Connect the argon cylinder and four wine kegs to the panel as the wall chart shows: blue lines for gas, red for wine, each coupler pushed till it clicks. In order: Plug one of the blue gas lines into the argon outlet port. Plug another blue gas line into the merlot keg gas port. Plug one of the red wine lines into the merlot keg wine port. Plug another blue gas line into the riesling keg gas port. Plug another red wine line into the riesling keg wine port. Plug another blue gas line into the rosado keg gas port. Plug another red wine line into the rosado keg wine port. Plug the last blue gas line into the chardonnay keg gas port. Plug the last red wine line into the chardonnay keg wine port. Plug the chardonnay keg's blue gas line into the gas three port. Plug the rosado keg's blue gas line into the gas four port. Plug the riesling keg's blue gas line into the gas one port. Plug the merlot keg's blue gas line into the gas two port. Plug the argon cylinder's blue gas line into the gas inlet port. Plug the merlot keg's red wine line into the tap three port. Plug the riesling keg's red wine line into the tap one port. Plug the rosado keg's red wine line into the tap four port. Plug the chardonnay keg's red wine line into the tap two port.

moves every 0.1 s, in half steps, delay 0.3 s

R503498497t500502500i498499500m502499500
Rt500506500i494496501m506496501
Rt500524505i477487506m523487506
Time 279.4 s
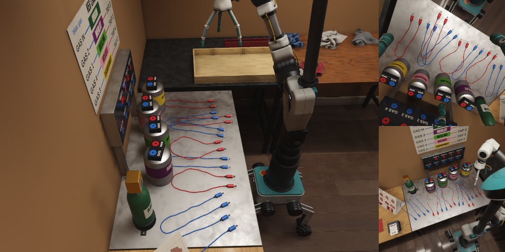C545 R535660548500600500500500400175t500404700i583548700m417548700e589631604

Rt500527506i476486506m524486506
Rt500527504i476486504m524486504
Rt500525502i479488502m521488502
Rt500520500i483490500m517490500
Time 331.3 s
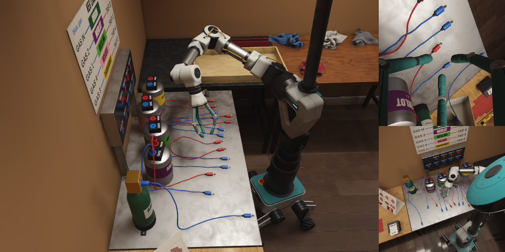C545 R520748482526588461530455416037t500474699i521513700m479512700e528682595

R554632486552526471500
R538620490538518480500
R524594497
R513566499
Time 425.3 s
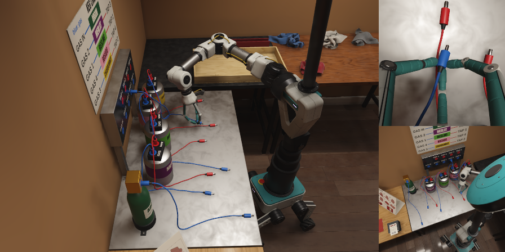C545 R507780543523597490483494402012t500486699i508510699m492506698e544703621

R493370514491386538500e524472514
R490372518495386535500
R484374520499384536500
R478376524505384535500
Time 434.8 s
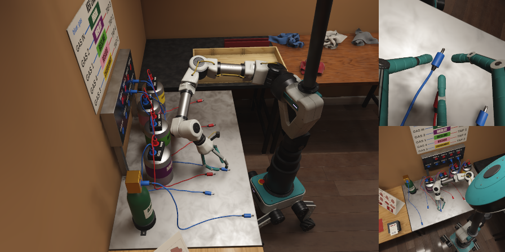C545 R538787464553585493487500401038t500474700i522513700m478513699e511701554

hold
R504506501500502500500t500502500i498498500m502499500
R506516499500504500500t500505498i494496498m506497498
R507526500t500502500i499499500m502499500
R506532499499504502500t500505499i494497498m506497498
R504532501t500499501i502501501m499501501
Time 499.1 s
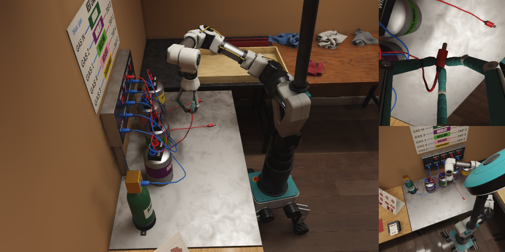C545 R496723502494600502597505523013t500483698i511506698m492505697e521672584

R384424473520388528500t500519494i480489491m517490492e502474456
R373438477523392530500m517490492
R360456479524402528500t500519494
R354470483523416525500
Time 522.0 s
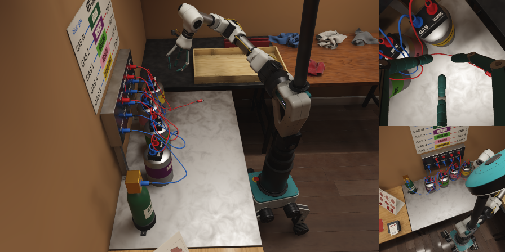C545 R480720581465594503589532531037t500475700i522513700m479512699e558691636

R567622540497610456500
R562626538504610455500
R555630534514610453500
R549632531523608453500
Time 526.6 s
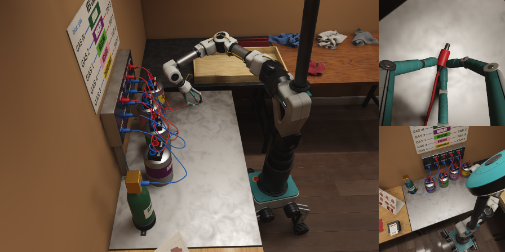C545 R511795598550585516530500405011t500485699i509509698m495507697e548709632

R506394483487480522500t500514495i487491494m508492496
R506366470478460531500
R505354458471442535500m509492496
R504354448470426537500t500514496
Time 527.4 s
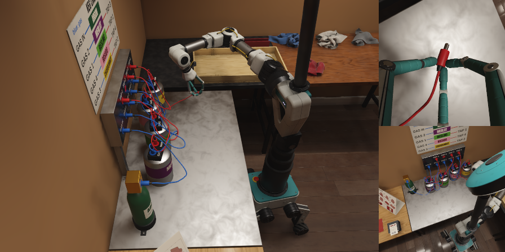C545 R509768591524596513561496421011t500484699i509508698m494507697e560703639

R485378405493406532500t500519494i482486492m515488493e480450481
R481384399498406530500t500520493i481486491m516487492e472444475
R476388396503406530500i482486491
R469394393508408529500
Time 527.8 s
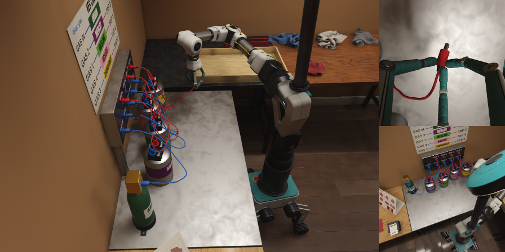C545 R506749581502599510589502455011t500485699i508508698m495507697e560699638

R463398390513408529500
R455404388518410527500
R449410387522410527500i484485491
R440416387525410526500e449442432
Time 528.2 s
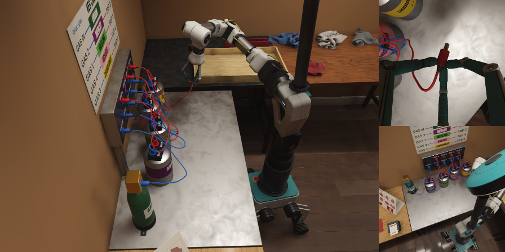C545 R500729562479598506597520512010t500485699i507508698m495506697e552687631

R431422387528412525500e450444426
R420430391533414523500e451450424
R411438393536416522500e451456420
R398446400537416521500i482486491
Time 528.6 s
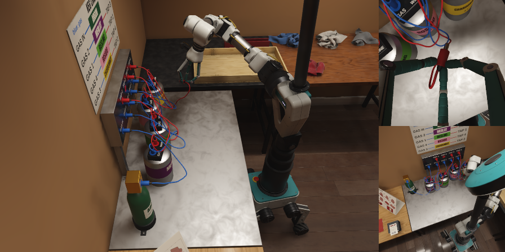C545 R491717547465594503579528554010t500485699i507508698m495506697e544679622

R386454410538420519500
R371466422533434514500
R360476435528450512500
R366488451517468506500
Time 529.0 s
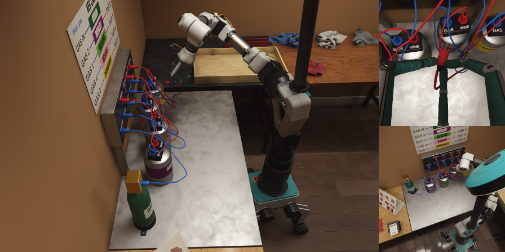C545 R473705528452588500537519591010t500485699i507508698m495506697e534669605

R380496467
R408500483
R437502491
R466500496t500517494i486488493m512489494
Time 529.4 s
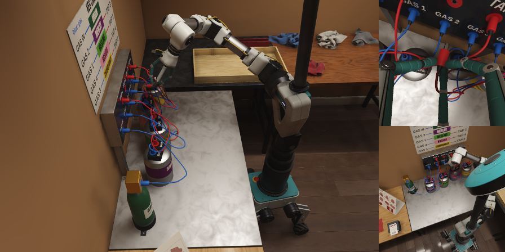C545 R451702518449586499510507599010t500485699i507508698m495506697e526669591

Rt500514496i490490495m509491496
R496498498501500503500
Ri489490495
hold
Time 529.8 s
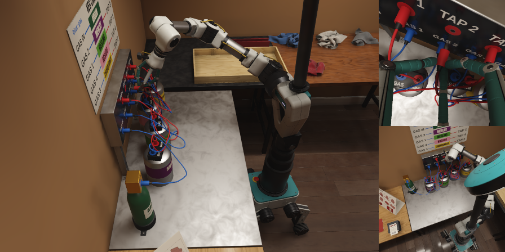C545 R441702516448585499508506599010t500485699i507508698m495506697e524670587

hold
hold
hold
R495496497
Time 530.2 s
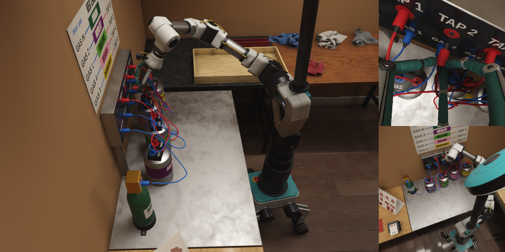C545 R440702516447585499508506599011t500484699i507508698m494507697e524670587

R486496497497502501500
R479496496
R477496497
R481496497
R484496496
R484498496
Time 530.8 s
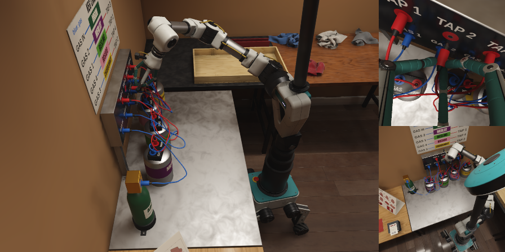C545 R438702516447585499509507599011t500484699i507508698m494507697e523670587

R483498498
R489498499499502502500
Rt500515495i489489495m512490494e499498497
R496498498t500517494i487487494m515489493
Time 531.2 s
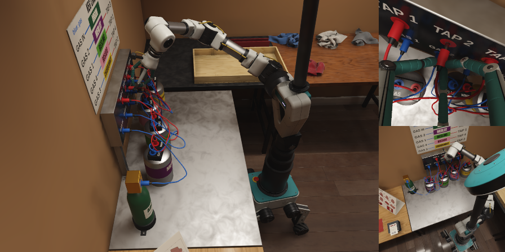C545 R435702516447585499509507599011t500484699i507508698m494507697e522670585

Rt500519493i485486492m518488491
Rt500520493i484485492m519487491
hold
R496498500t500523491i480482489m522484488
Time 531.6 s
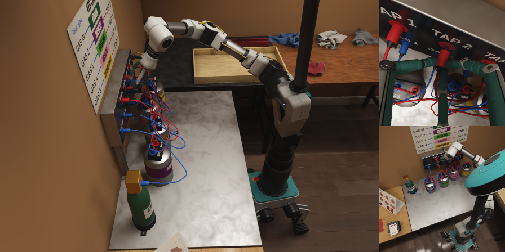C545 R434702516447585499509507599010t500485699i506509698m494507697e522670584

R494498499500500504500t500527489i475479485m527482484
R489500499500500509500m528481484
R484502501499502511500t500528489i474478485m529481484
R479504501499502511500
R477502502500502509500i475478485m528481484
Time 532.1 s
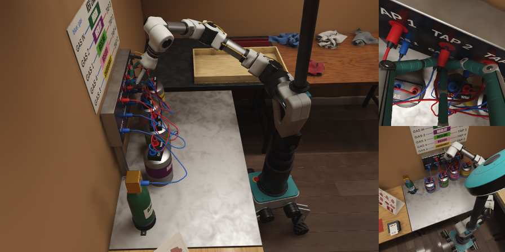C545 R433702516446584499509508599010t500486698i505509697m494507697e523670584

R472502502
R472504502t500528488i475478484
R471502504
hold
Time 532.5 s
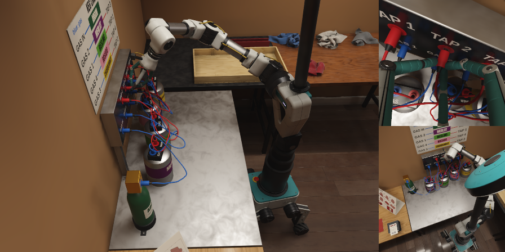C545 R432702516442582499509508599010t500486698i504509697m493507697e522670585

R480504504498502504500
hold
hold
hold
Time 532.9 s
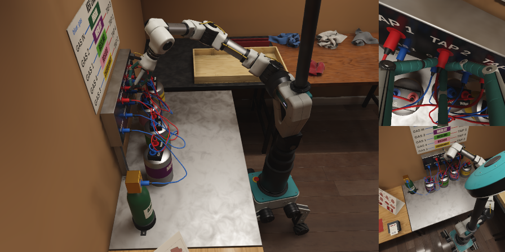C545 R431702516442582499509508599010t500486698i503510697m493507697e522671585

R495500502t500521492i481483489m522485489
R505498498500500500500t500507498i494494497m508495497
R510498498t500499500i501500500m500500501
R513494497t500499500i501500500m499500500
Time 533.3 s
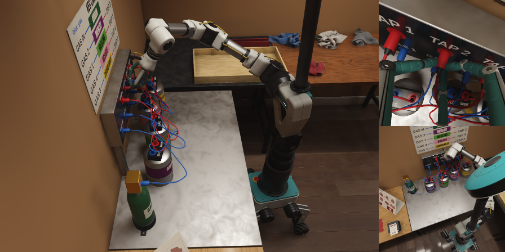C545 R431702516442581498509509599010t500486698i503510697m492507696e522671585

R519484498t500499500i501500500m498501500
R530470497t500499500i501501500m497501500
R556442499t500495500i507503500m494503501
R580420500t500487501i516505502m487505502
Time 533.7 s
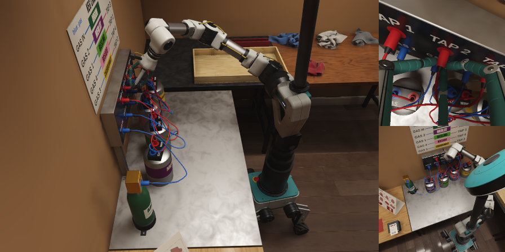C545 R431702516442581498509509599014t500484698i505511697m492508697e523670586

R609408501t500483501i520506502m483507502
R629408502t500482500i521507501m482509501
R645418501t500483500i518507500m483509500e544456533
R651430502t500483500i517508500m483509500
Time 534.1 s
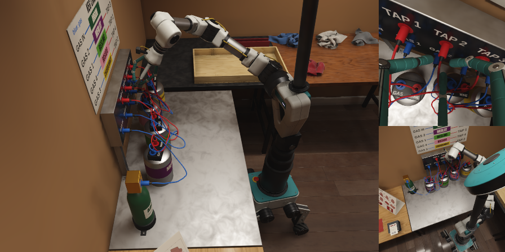C545 R442691516442581498509509599042t500470699i521516699m478514699e527665588

R645450501t500490500
R629466502t500496500
R597480502
R569488501i501500500
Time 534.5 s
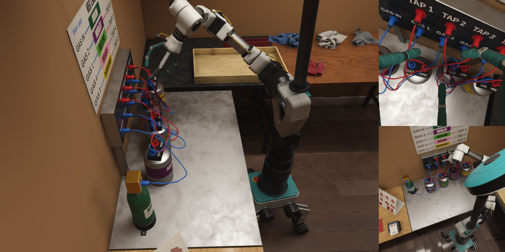C545 R462680516441581498509509599084t500450699i541524699m459524699e532660592

R540492500
hold
hold
hold
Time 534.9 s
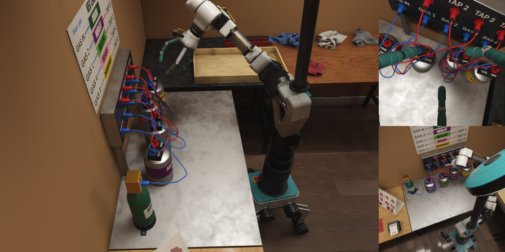C545 R477677517441581498509509599090t500448699i544526699m456526699e536657596

hold
hold
hold
hold
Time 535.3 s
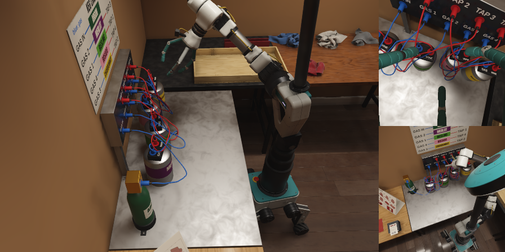C545 R479677517442581498509509599090t500448699i544526699m456526699e537656596

hold
hold
hold
hold
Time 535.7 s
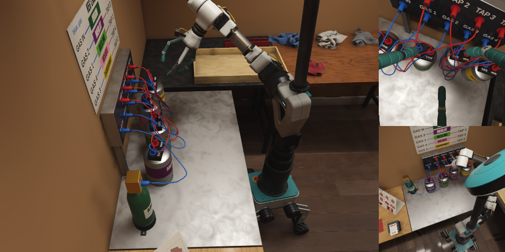C545 R479677517442581498509509599090t500448699i544526699m456526699e537656596

done
